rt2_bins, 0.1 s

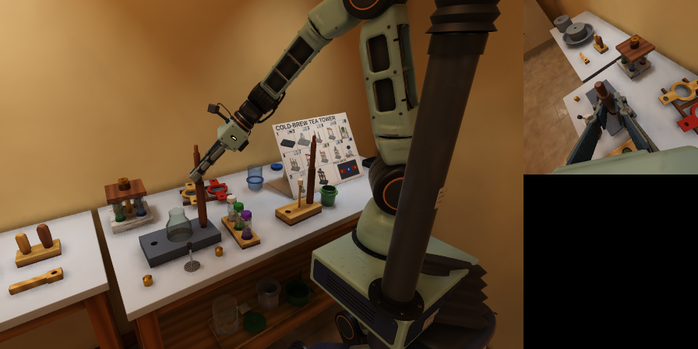R 466 268 957, 29 63 -72, 91 -42 0, 16. Base. Camera -260 537 1278, 76 -51 -40, -56 -83 -1

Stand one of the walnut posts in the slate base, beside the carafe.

0 128 128 126 128 128 128 255 128 128 128
